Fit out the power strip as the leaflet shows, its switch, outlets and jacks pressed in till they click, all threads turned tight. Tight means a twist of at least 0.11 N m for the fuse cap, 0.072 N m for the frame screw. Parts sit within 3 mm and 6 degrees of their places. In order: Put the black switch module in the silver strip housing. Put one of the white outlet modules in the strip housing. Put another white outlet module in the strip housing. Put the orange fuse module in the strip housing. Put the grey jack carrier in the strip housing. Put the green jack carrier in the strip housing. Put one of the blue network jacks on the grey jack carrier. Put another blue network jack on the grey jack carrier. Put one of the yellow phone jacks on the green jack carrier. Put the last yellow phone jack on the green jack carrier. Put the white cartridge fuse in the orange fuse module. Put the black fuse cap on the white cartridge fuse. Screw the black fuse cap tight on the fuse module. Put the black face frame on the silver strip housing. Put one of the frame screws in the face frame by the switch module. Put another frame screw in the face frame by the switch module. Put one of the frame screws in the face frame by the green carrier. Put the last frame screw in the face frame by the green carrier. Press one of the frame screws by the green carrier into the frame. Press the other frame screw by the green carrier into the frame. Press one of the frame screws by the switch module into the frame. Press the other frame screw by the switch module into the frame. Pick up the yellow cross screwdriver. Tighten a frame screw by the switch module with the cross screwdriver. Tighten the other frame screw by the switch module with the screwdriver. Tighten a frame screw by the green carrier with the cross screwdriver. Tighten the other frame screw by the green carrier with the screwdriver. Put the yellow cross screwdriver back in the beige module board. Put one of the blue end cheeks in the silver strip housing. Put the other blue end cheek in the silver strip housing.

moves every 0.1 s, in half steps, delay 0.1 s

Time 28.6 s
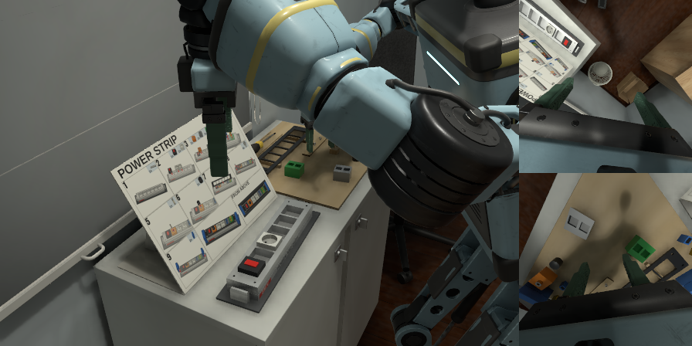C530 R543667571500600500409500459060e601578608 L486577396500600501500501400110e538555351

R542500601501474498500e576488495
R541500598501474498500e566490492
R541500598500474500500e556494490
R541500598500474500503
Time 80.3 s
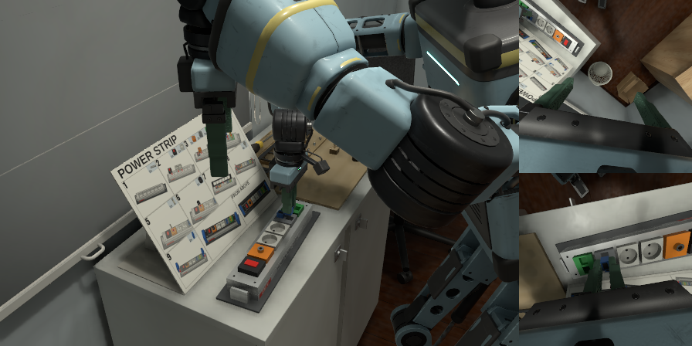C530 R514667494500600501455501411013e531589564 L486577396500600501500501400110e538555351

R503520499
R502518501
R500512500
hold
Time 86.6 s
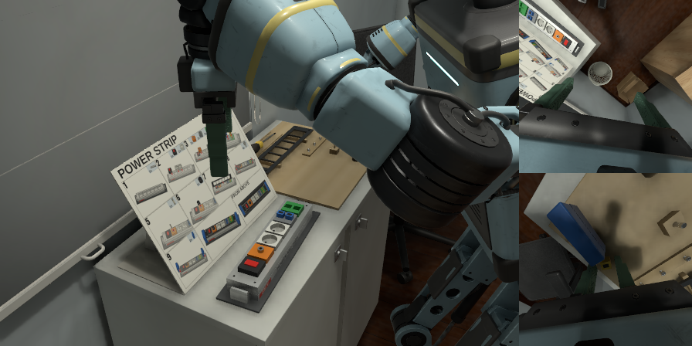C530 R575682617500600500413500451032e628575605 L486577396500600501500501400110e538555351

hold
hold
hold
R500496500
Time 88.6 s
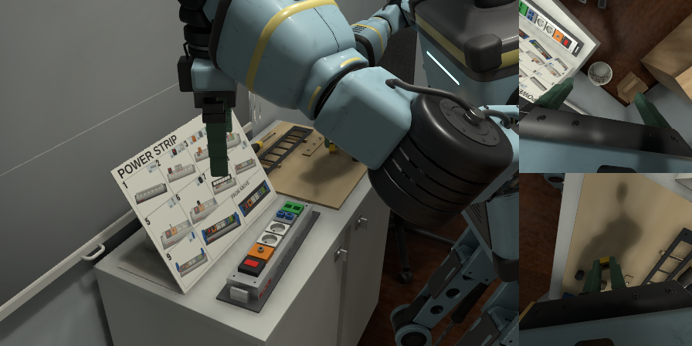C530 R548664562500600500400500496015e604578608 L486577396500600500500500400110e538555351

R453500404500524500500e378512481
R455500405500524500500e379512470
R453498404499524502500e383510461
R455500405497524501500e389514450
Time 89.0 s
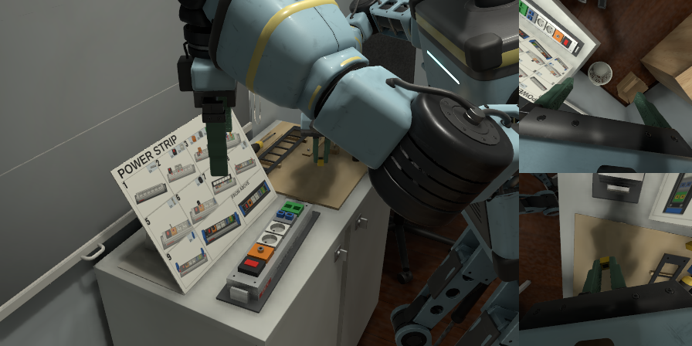C530 R538664541500600501401500514015e577581604 L485577396500600500500500400110e538555351

R453498404497524501500e395514442
R455500405498524499500e403516435
R454498407500524500500e412514430
R457500410499522502500e421514428
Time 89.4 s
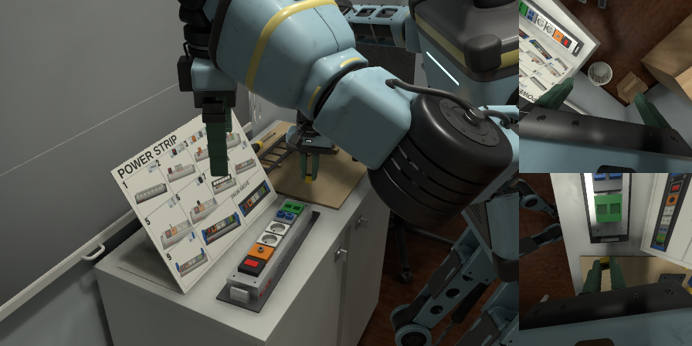C530 R527663520501600500405500532015e553584591 L486577396500600501500501400110e538555351

R465502425499518502500
R472504444499514502500
R483508467498510499500
R494514484
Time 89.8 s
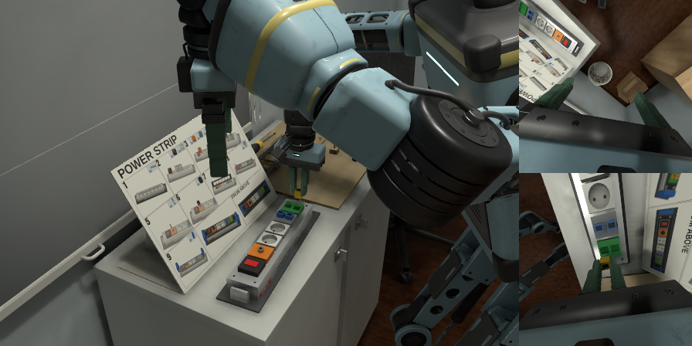C530 R520664506500600500410500544015e539587577 L485577396500600501500501400110e538555351

R498512495
R498510499
hold
R500502500
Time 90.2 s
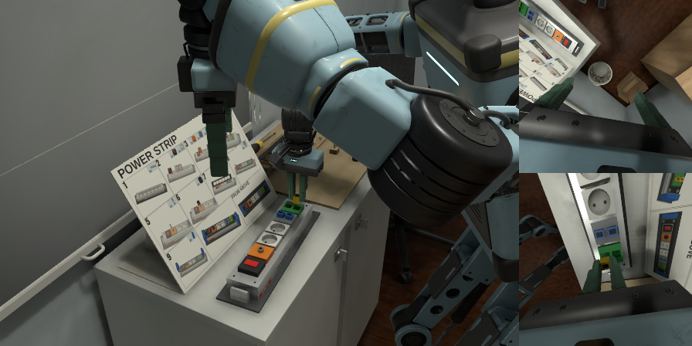C530 R520667504500600500411501545015e538589575 L486577396500600501500501400110e538555351

hold
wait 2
R500510500502500501500
R499518497
R499520497
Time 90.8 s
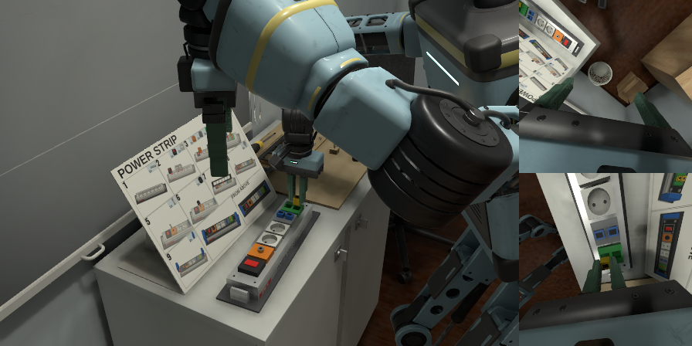C530 R520668504500600500411500545015e538590575 L486577396500600501500501400110e538555351

R498518499
R499512502
hold
hold
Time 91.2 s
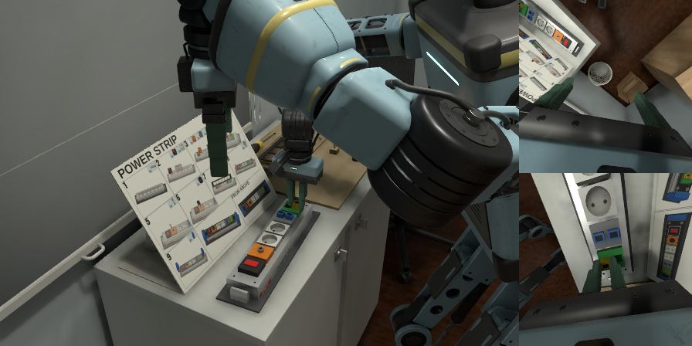C530 R519671504500600501411500545015e538592573 L486577396500600501500501400110e538555351

hold
R500508500
R500516500
R500518500
R500518500
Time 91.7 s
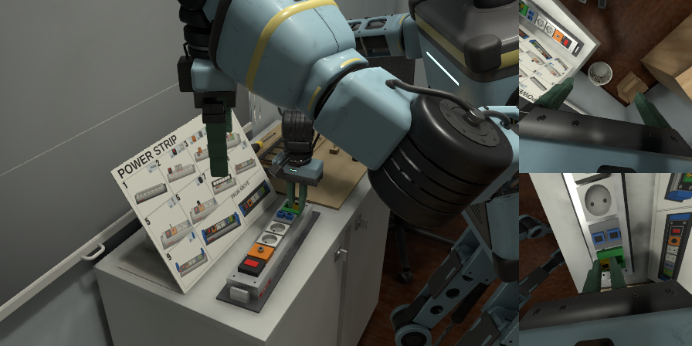C530 R519673504500600501411500545015e538592573 L486577396500600501500501400110e538555351

R500520500
hold
hold
R500510500
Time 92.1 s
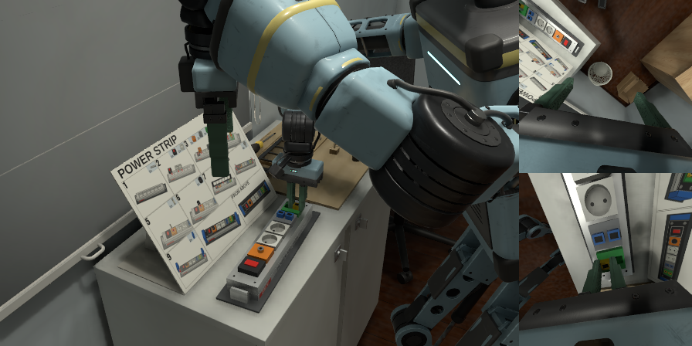C530 R519673504500600501411499545015e538593573 L486577396500600501500501400110e538555351

R500504500498500499510
R500502500
R500500500499500502500
hold
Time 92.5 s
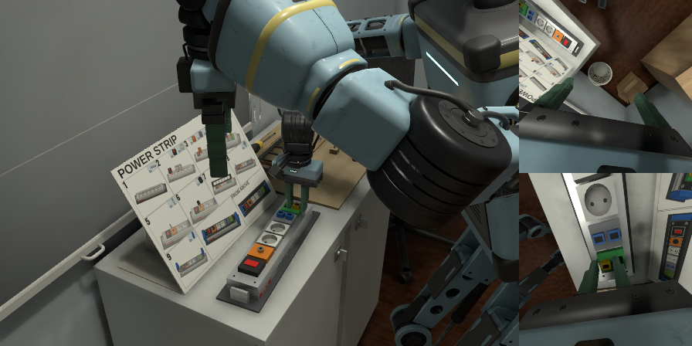C530 R519673504500600500410500545025e538593573 L485577396500600501500501400110e538555351

R500496500
R499476506
R500460513500502500500
R503466521502516496500e509474518
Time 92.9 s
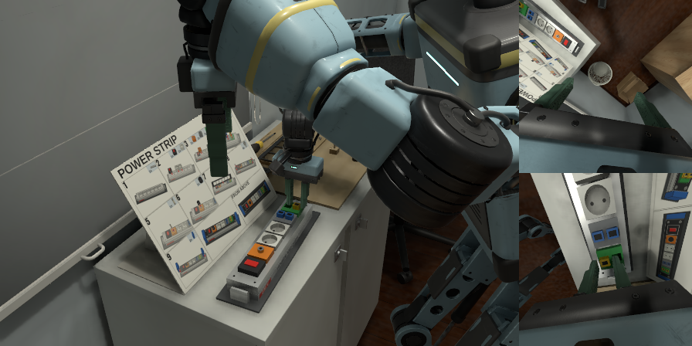C530 R519670505499600500411499545025e538592574 L485577396500600501500501400110e538555351

R503480530503530495500
R503492539502534492500
R504500546502536492500
R503500548503536493500
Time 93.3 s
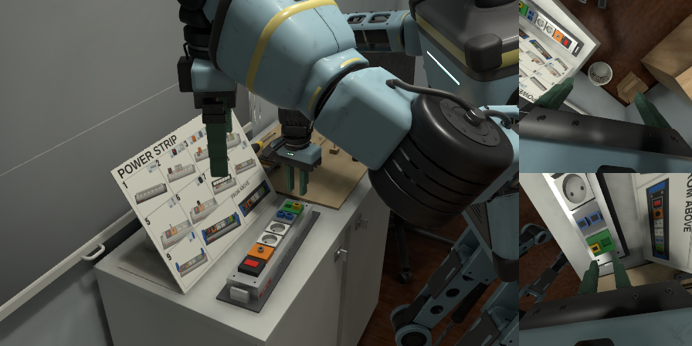C530 R520666512504600501422502563025e542588579 L486577396500600501500501400110e538555351

R506500547503536493500
R506502547503538493500
R503502548502538492500
R503502548502536492500
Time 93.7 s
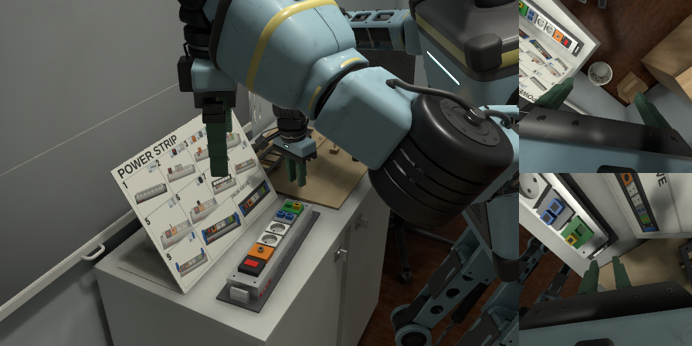C530 R521666523510599502444504582025e548588586 L486577396500600501500501400110e538555351

R504502546503536493500
R506502547503536493500
R505502549503536495500e529488523
R505502549503536495500
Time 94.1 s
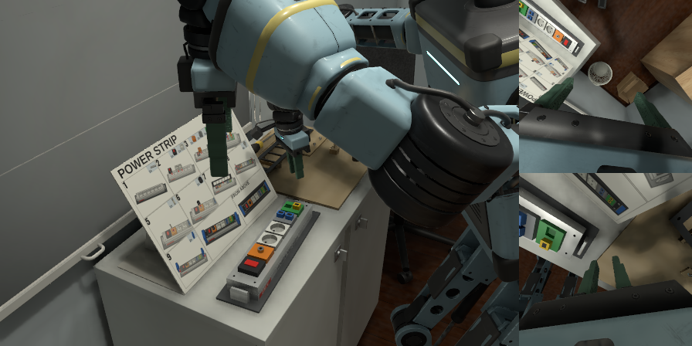C530 R522666533516599500469505595025e555587591 L486577396500600501500501400110e538555351

R502500546503536493500
R502500546502536492500
R500502545503538493500
R498502541503536493500
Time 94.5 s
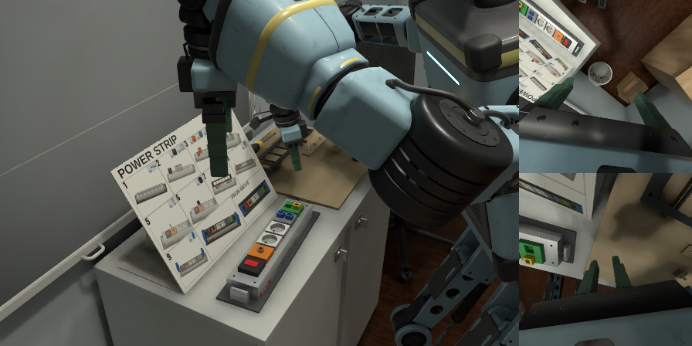C530 R523666544520598496497504600025e561585596 L486577396500600501500501400110e538555351

R497500538503536493503
R491500536503536493500
R489502532501536494500
R484502528501538494500
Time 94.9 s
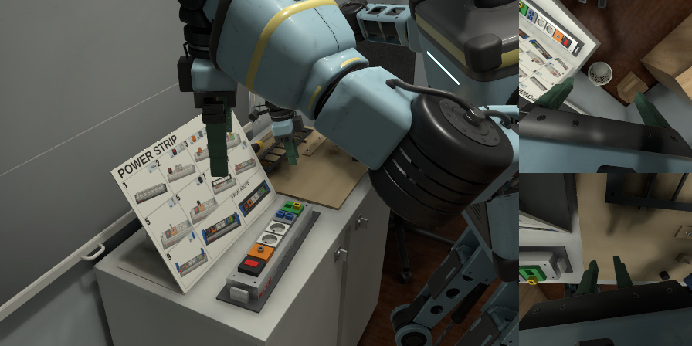C530 R521666552524597492525501597028e565585598 L486577396500600501500501400110e538555351

R479502525502538496500
R473500523501536498500
R471500519501536498500
R464502514500538500500
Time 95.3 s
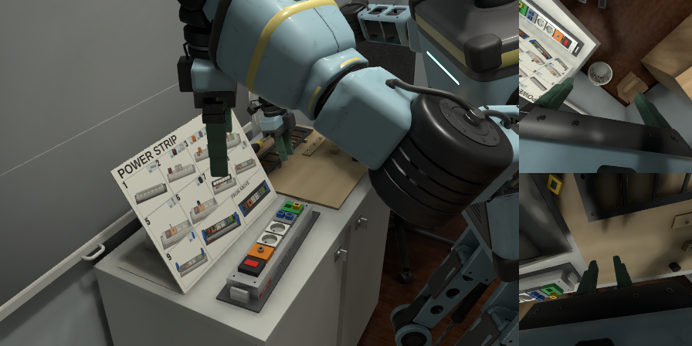C530 R516667557524596486551500586028e566585599 L486577396500600501500501400110e538555351

R462502510500538500500e487496494
R458502509502536501500
R453500506501536503500
R454502504500538500500
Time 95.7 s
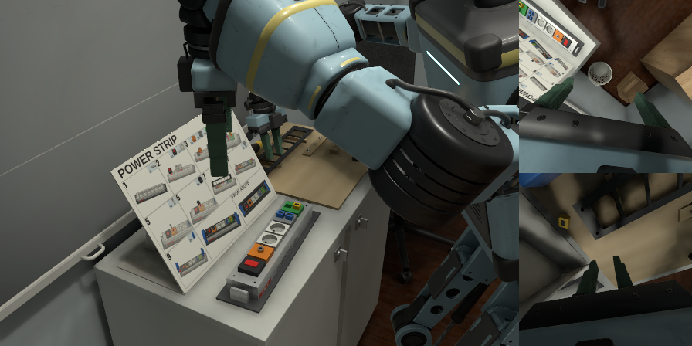C530 R507667560518596480574500568028e563585597 L486577396500600501500501400110e538555351

R452500503500538500500
R448500501499538502500
R450502502499538502500
R452504503500536500500
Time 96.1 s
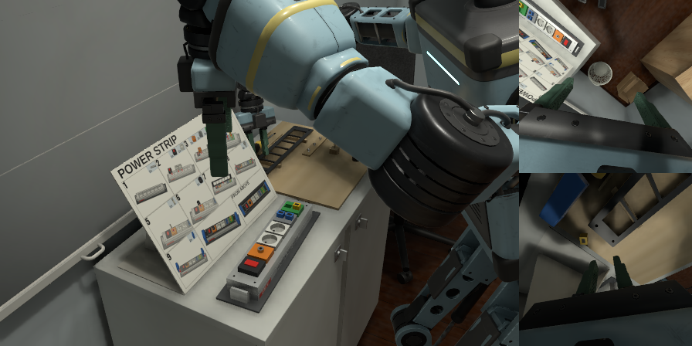C530 R496667560512596475590500543028e559586594 L486577396500600501500501400110e538555351

R454506502500534500500
R466514501502528501500
R477522502502516501500
R488522501500508500500
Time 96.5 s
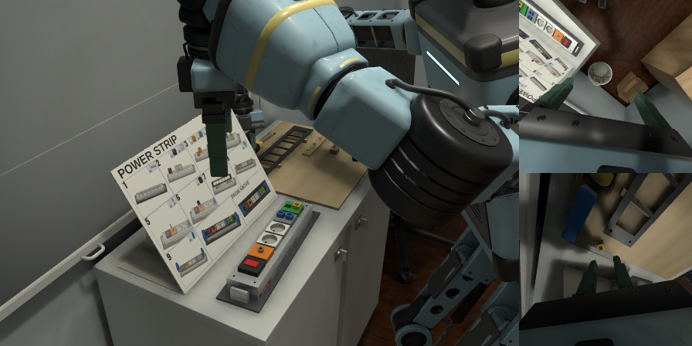C530 R488669561506596474598500522028e554588591 L485577396500600501500501400110e538555351

R496516500
R498510499
hold
hold
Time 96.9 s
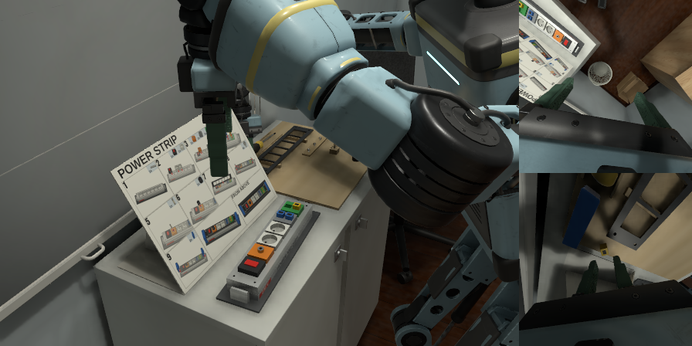C530 R486672561505596473598500519028e553590589 L486577396500600501500501400110e538555351

hold
R500516500500498500500
R500530500
R500534500
R498530499
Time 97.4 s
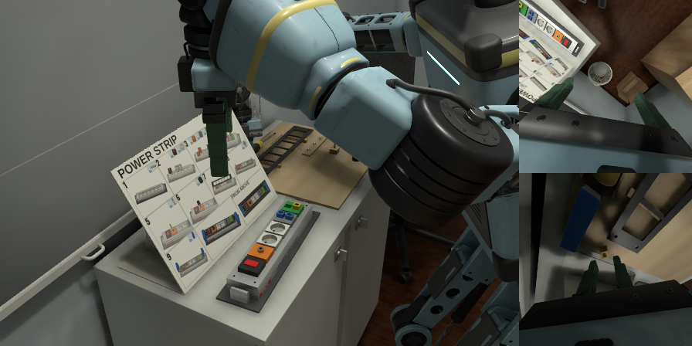C530 R487676561506596473598500520028e552592588 L486577396500600501500501400110e538555351

R499528497
R500522500
R502514501
hold
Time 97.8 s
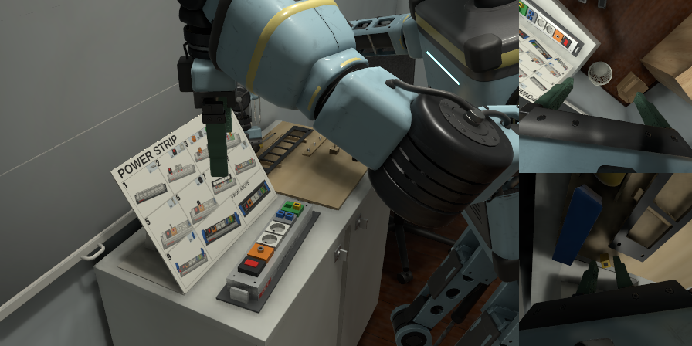C530 R486682561506596473598500520028e551595586 L486577396500600501500501400110e538555351

hold
R500500500500500500472
hold
hold
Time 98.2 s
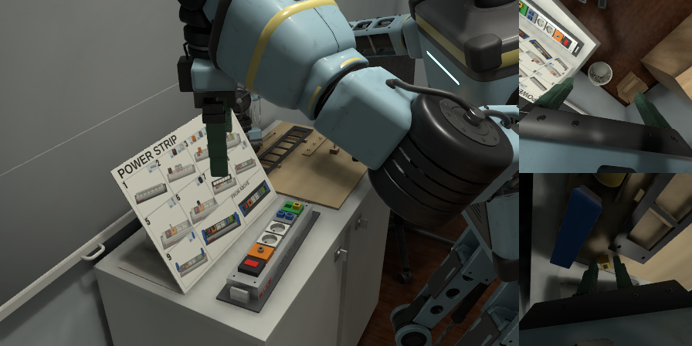C530 R486682561506596473598500520021e551595586 L486577396500600501500501400110e538555351

hold
R500496500
R500474500
R499448502
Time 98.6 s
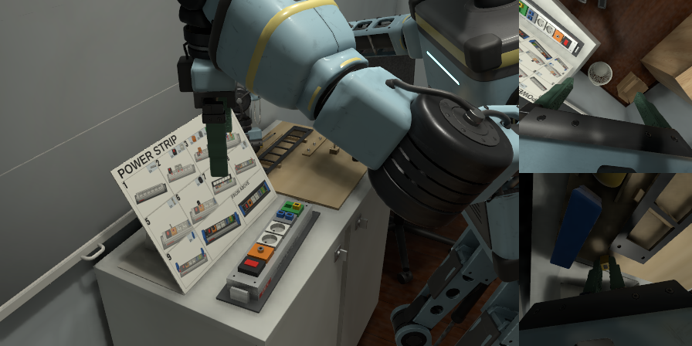C530 R486682561506596473598500520013e551595586 L486577396500600501500501400110e538555351

R503426499
R513418495500496500500e521454526
R543438490500484500500
R571468481498474499500
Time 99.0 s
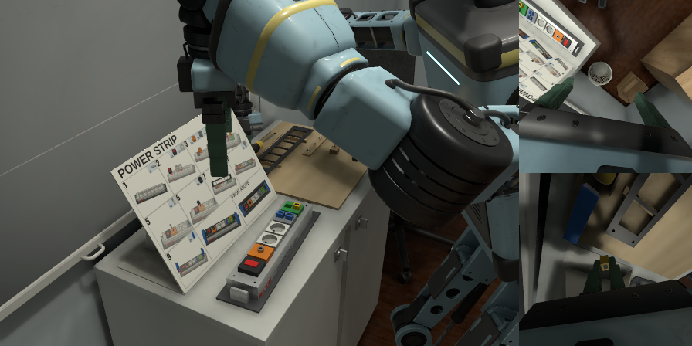C530 R488667560505596474598501521013e554588591 L486577396500600501500501400110e538555351

R586490473499466497500
R586496464501464498500
R574500449500464500500
R556500436498464499500
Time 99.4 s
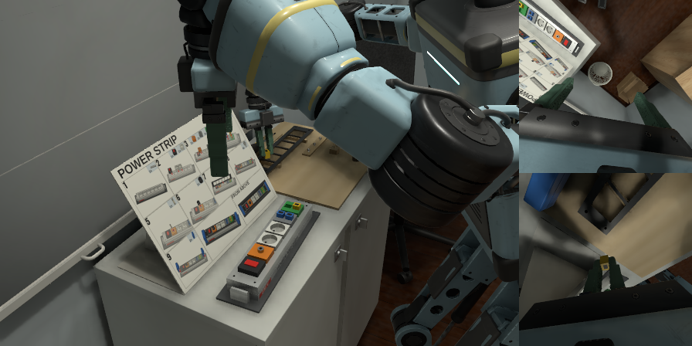C530 R505663554512596476590500544013e564584598 L486577396500600501500501400110e538555351

R533500423499464497500
R517500410501464498500e450504471
R508500402500464500500e441504462
R505498398500464500500e434508452
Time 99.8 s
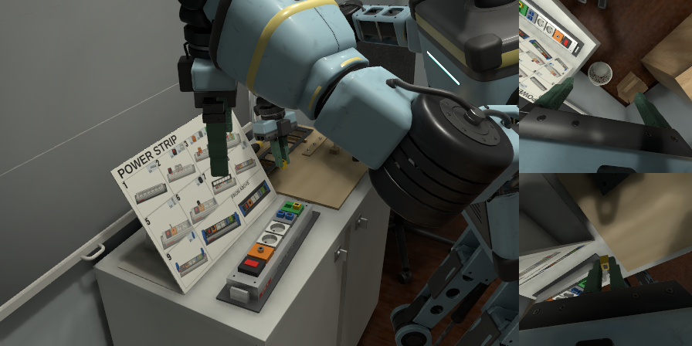C530 R514663538518596480575500566013e559585595 L486577396500600501500501400110e538555351

R503498397498464499500e434510443
R503500403498466499500e438510441
R502500419499472502500
R504506442500478500500
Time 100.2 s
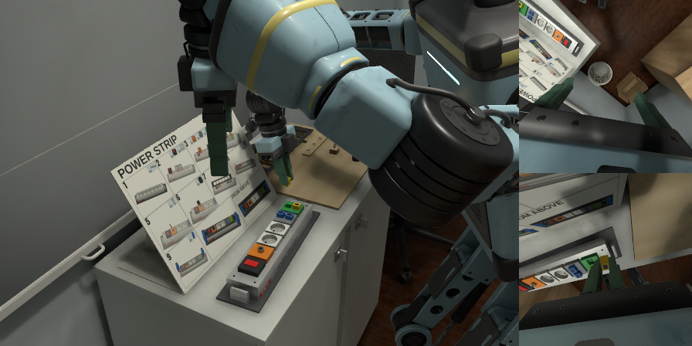C530 R514663516523596485554500584013e544587582 L486576396500600501500501400110e538555351

R501508465500488500500
R499514484500496500500
R501514494
R501508498
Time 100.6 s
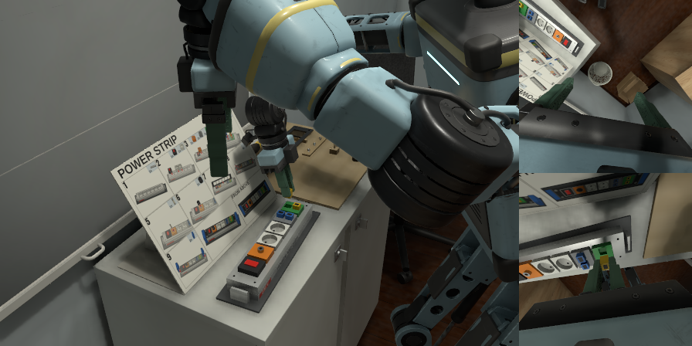C530 R515665507525596488544500590013e539589576 L486577396500600501500501400110e538555351

R500504500
hold
R500502500
hold
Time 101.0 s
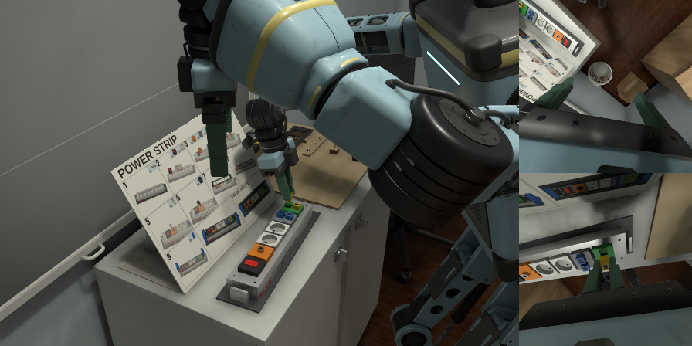C530 R515666507525596488544500590013e539590575 L486577396500600501500501400110e538555351

hold
hold
R498512499
R498522499
R500524500
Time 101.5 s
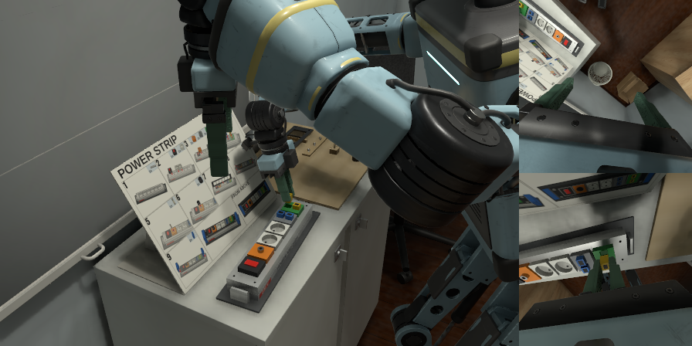C530 R515668507525596488544500590013e539590575 L486577396500600501500501400110e538555351

R498518499
R500510500
hold
hold
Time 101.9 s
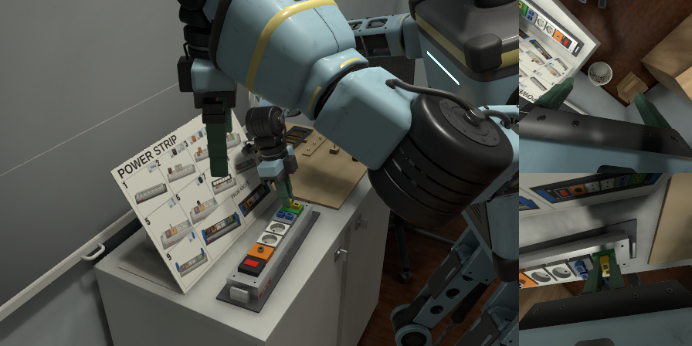C530 R515671507525596488545500590013e539592574 L486577396500600501500501400110e538555351

R500500500
R500502500
R500508500
R500514500
R500518500
R500520500
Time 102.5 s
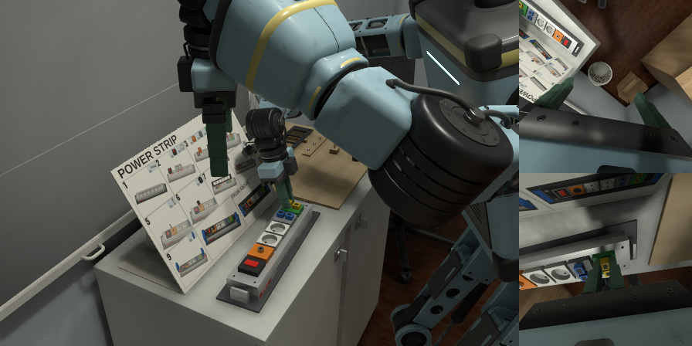C530 R515673507525596488545500590013e539593574 L486577396500600501500501400110e538555351

R500522500
hold
hold
hold
